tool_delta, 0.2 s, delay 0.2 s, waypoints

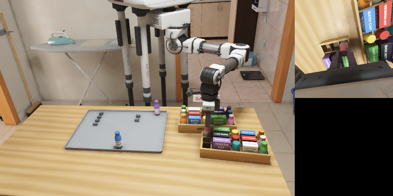R 219 643 898, 0 100 -2, 24 2 97, 21. Base. Camera 759, -4 49 87, 100 7 0

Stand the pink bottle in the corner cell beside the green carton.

R500500517498499501491 B500500500
